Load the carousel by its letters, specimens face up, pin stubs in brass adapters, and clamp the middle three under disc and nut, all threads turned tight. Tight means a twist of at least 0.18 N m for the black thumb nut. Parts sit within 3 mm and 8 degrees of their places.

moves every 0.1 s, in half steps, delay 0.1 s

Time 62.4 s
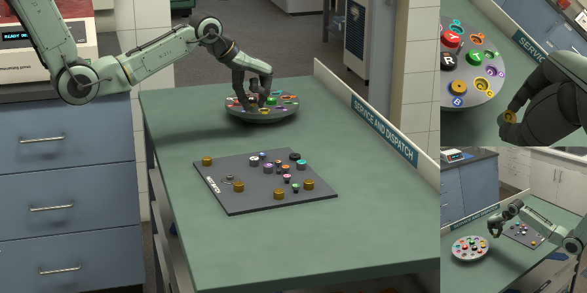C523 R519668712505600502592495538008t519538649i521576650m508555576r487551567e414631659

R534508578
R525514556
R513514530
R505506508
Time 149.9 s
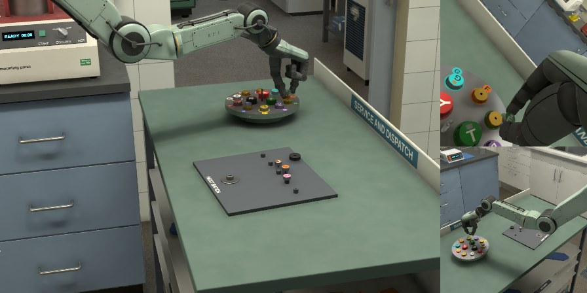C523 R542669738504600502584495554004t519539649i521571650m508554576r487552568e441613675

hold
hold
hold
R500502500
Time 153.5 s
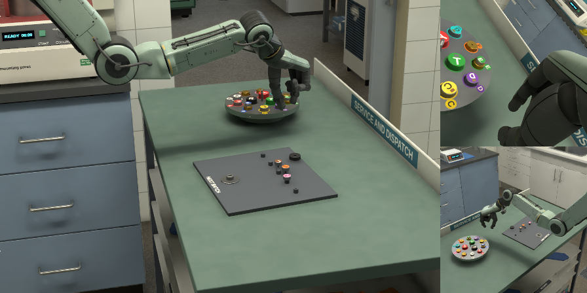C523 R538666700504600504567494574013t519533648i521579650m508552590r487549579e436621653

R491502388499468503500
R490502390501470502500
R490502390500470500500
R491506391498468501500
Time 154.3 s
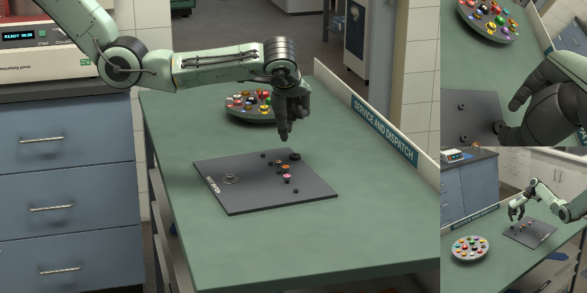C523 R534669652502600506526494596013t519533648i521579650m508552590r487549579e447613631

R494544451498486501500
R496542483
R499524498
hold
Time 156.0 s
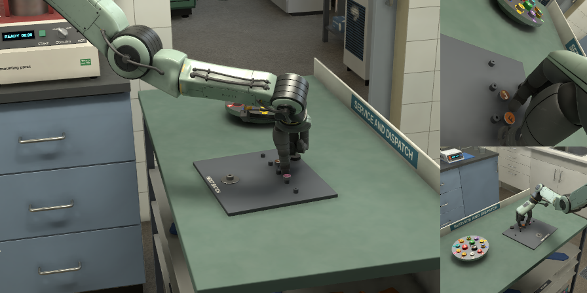C523 R534683642501600505517495598013t519533648i521579650m508552590r487549579e451608627

Ri500495500
Rt500503500i500494500
Rt500503500i501495500
Rt500503500i501494500
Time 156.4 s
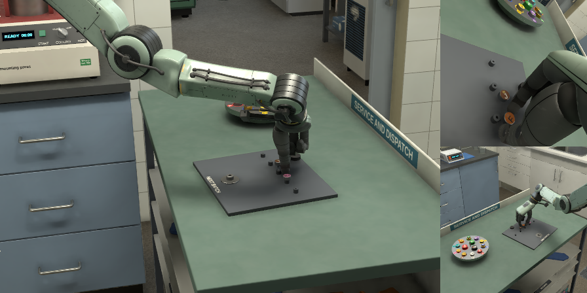C523 R533683642501600505517495598006t519537648i521572651m508552590r487549579e451608627

Rt500502500i500497499
Rt501507498i501492497m500500497r500500498
R500502500t502512496i502488495m500499496r500500496
hold
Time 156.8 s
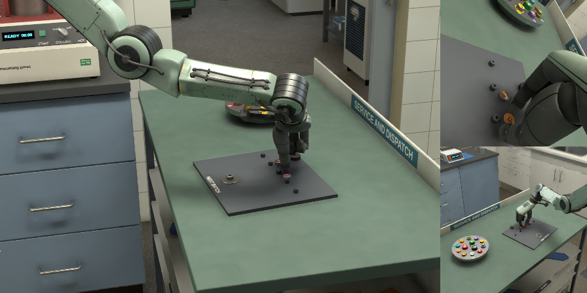C523 R533684642501600505517495598004t519538649i521570650m508552588r487549578e451608627

R500486500t501513496i502488496m500500496r500500497
R499464503m500500496r500500497
R500446519m500500496r500500497
R504436550m500500496r500500497
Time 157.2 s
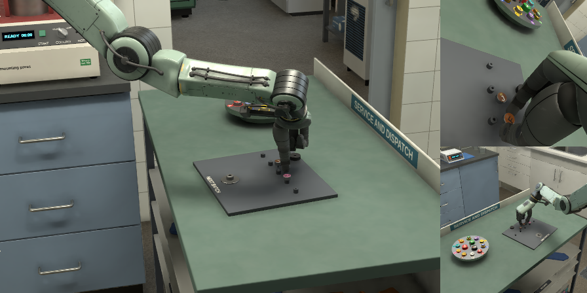C523 R534678643501600505517495598003t519538648i522570650m508552583r487549574e450610628

R506442578500504500500t502512497m500500496r500501497
R508458595501510502500
R507474605501514502500m500500497r500501497
R508484607500516500500
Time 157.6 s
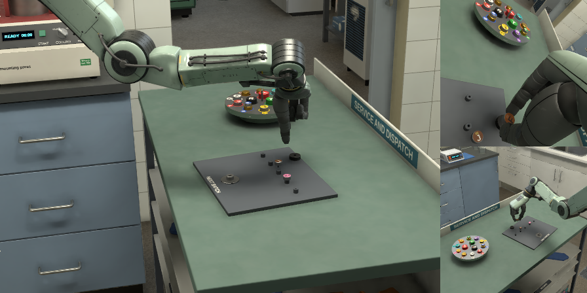C523 R535667661501600505522495597003t519538648i522570650m508552579r487550570e447614638

R508490607500518500500t503513497m500501498r500501498
R508494607502518499500
R508494607502516499500
R508498607500516500500m500501499r499501499
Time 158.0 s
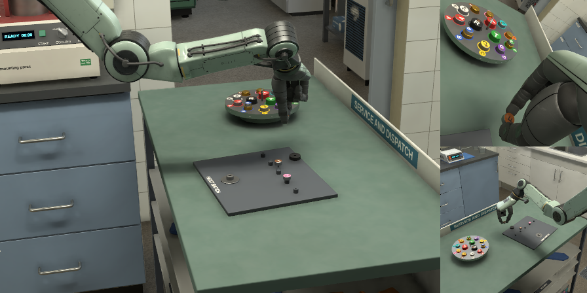C523 R537665685501600504535496594004t520538648i522570650m508553577r487551568e445616648

R510500606502516499500
R508500607502516499500
R508500607501518497500
R508500607501518497500
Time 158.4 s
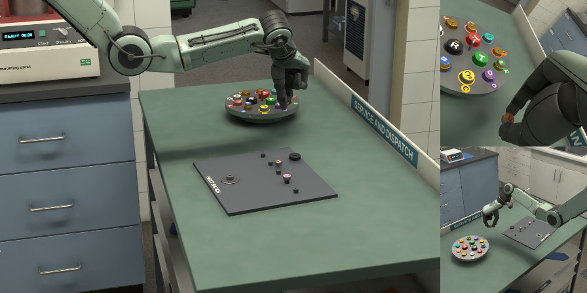C523 R538665709501600504546496589004t520539648i522570650m508554576r486552567e444614659

R508500607502516499500
R508502607502516499500
R510504606501518497500
R510504606501518497500
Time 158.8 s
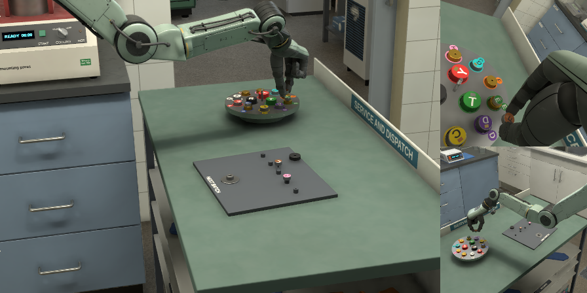C523 R540665733502600504557496582004t520539648i522570650m508554576r486552567e446609672

R508510588501512497500
R504522557
R503522527500502500500
R503510508
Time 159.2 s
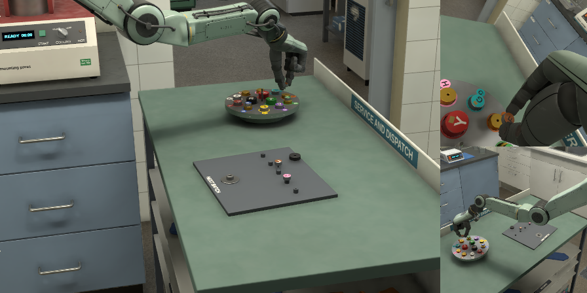C523 R541669750503600504563496577004t520539648i522570650m508554576r486552567e450602680

hold
hold
hold
R502502499
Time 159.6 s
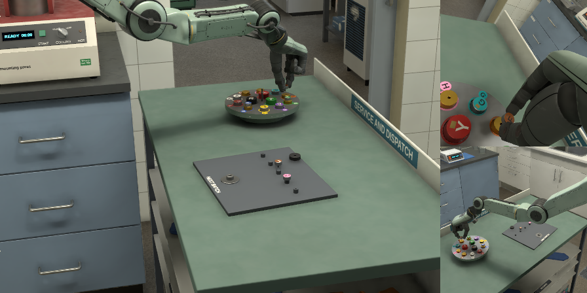C523 R541669750503600504564495577004t520539648i522570650m508554576r486552567e450602681

R503508498
R503510498
R502510499
R500510500
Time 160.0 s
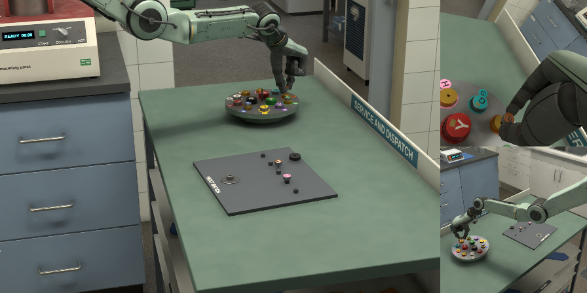C523 R542671750503600504564495577004t520539648i522570650m508554576r486552567e450601681

R498512501
R498512501
R499510498
hold
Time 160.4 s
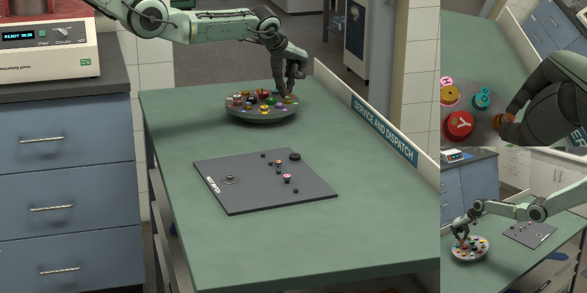C523 R542674750503600504564495577004t520539648i521570650m508554576r486552567e451601681

hold
hold
Rt501507498i501494498
Rt500501500i500499500
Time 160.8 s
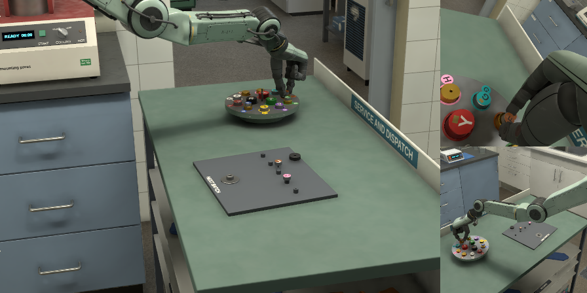C523 R542674750503600504564495577004t520539648i521570650m508554576r486552567e451601681

Rt500499500i500501500
Rt500499500
Rt500499500
Rt500499500i500501500
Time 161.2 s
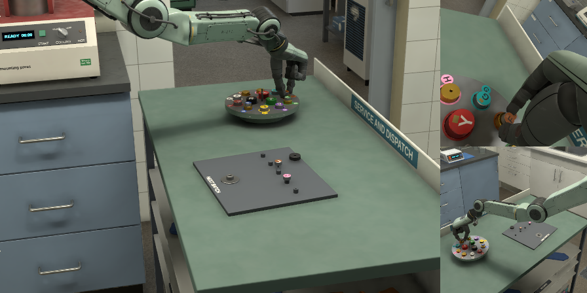C523 R542674750503600504564495577007t519537649i521572650m508554576r486552567e451601681

Rt500495500i499504500
Rt500496500i499507500m500499506r500498505
Rt500498500m500499505r501497508
Ri499503500m500499509r501497508
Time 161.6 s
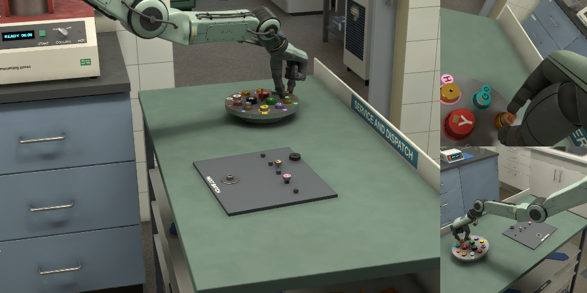C523 R542674750503600504564495577013t519533649i521577650m508553579r486550570e451601681

R500488500t500501500m500500505r500499507
R500466500i500499500m499501505r500500505
R498458479m499500503
R495470438m500500503
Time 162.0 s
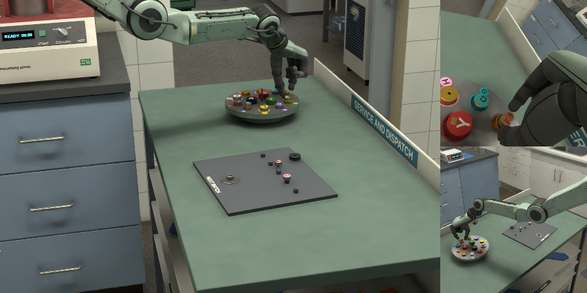C523 R542669749503600504564495577013t519534649i520579650m508553586r486548579e449603679

R492488405500502500500m500500502
R491494391500510500500m500500502
R491498391500516500500
R491500391500518500500
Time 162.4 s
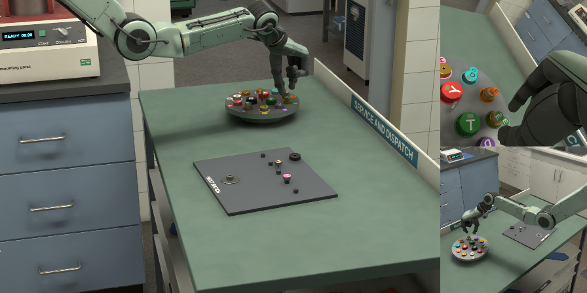C523 R540666729504600504567494574012t519534649i520578650m508552589r487549579e441616667

R491500391499518503500
R493500390499518503500
R493502387498518501500
R491502388498518501500
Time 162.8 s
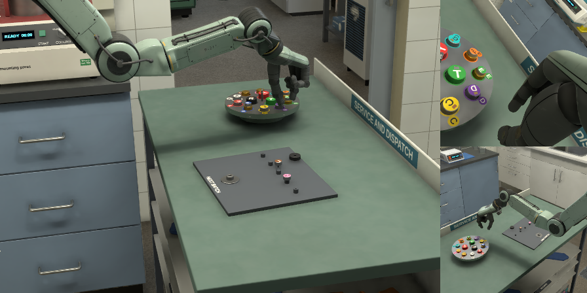C523 R539665705504600504577494564012t519534649i521578650m508552589r487549579e433623656

R493502390498518501500
R493502390498520501500
R491502391498520501500
R493502390500518500500
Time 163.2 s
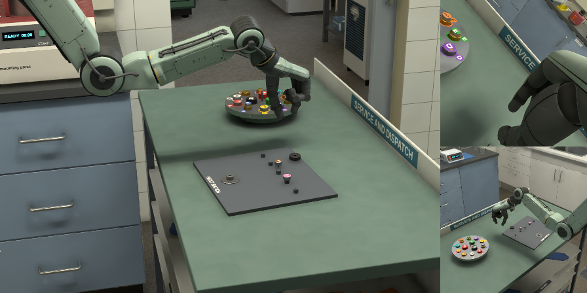C523 R537666681505600503585494552012t519534649i521578650m508552589r487549579e426627648

R491504388500518500500
R491504391497518499500
R492506393497518499500
R492508393498518501500
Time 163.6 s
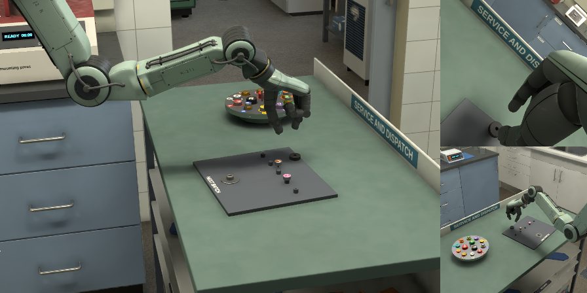C523 R535666656506600502592494539012t519534649i521578650m508552589r487549579e422629641

R490516394498518501500
R492524397498518501500
R495534415498516501500
R497546452
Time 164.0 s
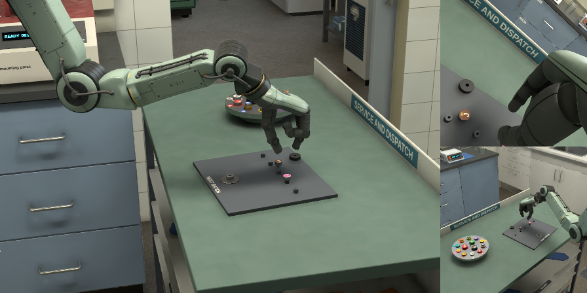C523 R533670635505600502596494528012t519534649i521578650m508552589r487549579e420630636

R499544484
R499524498
hold
hold
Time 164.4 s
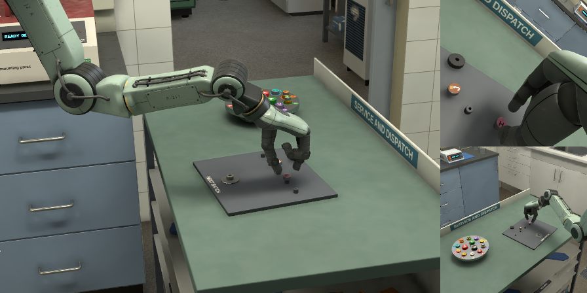C523 R533678629505600501597495525012t519534649i521578650m508552589r487549579e418630635

hold
R501510502
R501522502
R501524502
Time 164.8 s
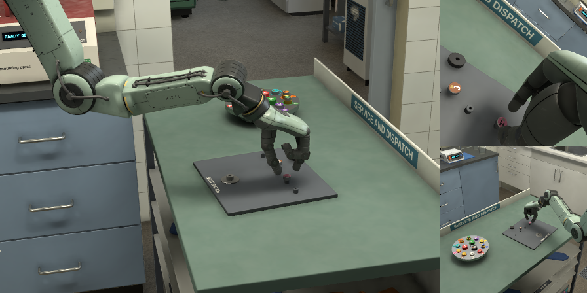C523 R533679629505600501597495525012t519534649i521578650m508552589r487549579e418630635

R500518500
R500512500
R500508500
hold
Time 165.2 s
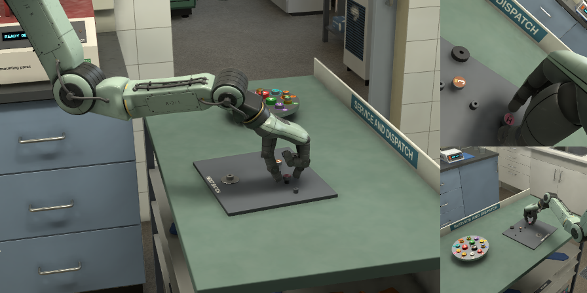C523 R533683629505600501597495525012t519534649i521578650m508552589r487549579e418630635

hold
hold
Rt500503500i500496500
Rt500505500i500494500
Ri501494500
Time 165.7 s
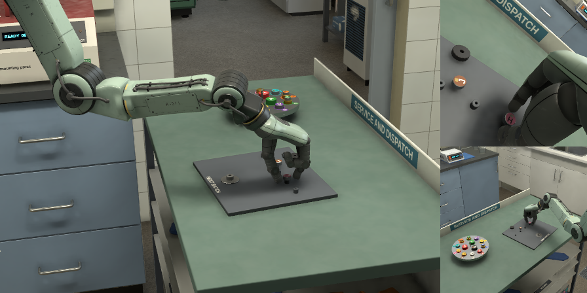C523 R533683629505600501597495525010t519535649i521576650m508552589r487549579e418630635

Rt500504500i501494500
Rt500499500i501494500
Rt500504499i500495499
Rt501510497i501492497m500500497r500500497
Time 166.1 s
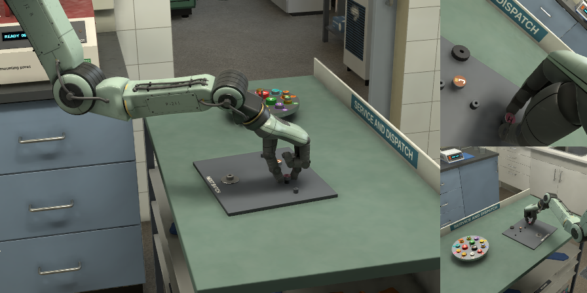C523 R533683629505600501597495525006t519537649i521571651m508552589r487549579e418630635

Rt502515496i502489495m500500496
R500488500t501513496r500500496
R500466500t501514496i502488496m500500496r500500497
R499442513m500500496r500500497
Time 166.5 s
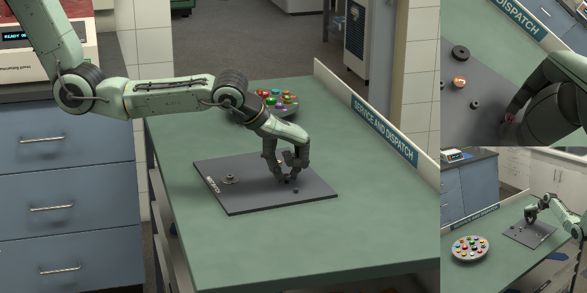C523 R533681629505600501597495525003t520539648i522571650m508553586r487549575e418630635

R497426535i502487496m500500496r500500497
R496428560500498500500t501512497m500500496r500501497
R495440580500494500500
R494456593501490502500m500500496r500501497
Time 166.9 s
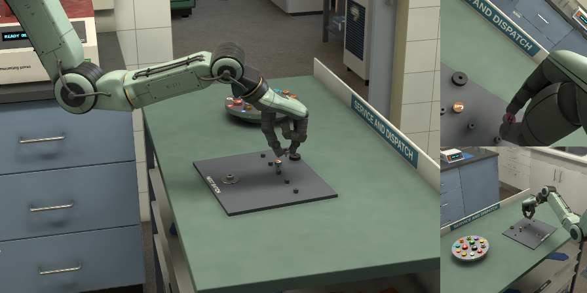C523 R532666638506600501596494526003t519539648i522571650m508553580r487549572e419631639

R495470599501490502500
R495480601500490500500t502513496m500501497r500501497
R493486603500490500500
R491490604503490501500
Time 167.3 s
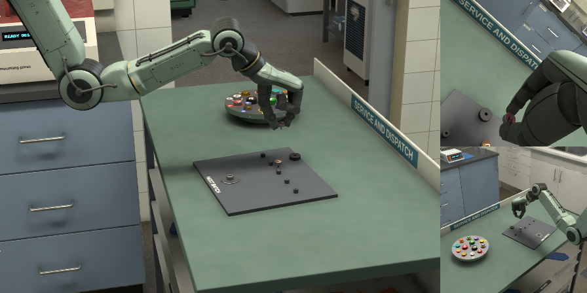C523 R531660660505600501594495533004t519539648i522571650m508554577r487550568e419630645

R493494603503490501500
R493498603502490499500
R494500604502490499500
R494500604500490500500
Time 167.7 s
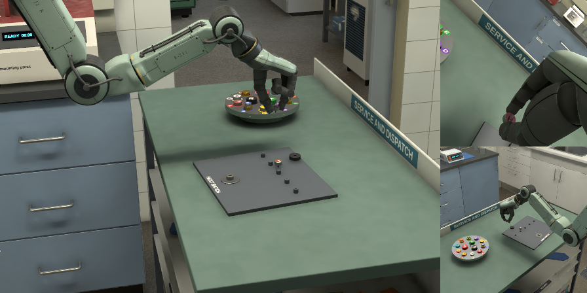C523 R529659684505600502592494540004t520539648i521571650m508554576r487551568e420630652

R493498603500490500500
R491500604503488501500
R493500603503490501500
R493500603502490499500
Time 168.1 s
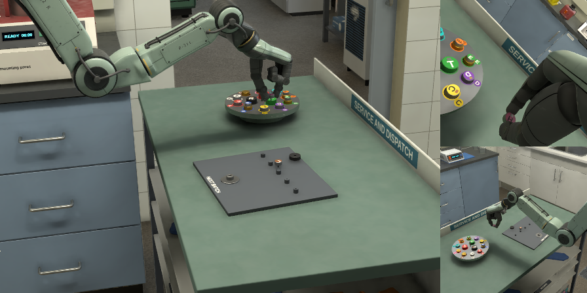C523 R528659707505600502588495547004t520539648i521571650m508554576r487551568e424627660

R493500603502490499500
R493502603500490500500
R493502603500490500500
R493506603502490499500
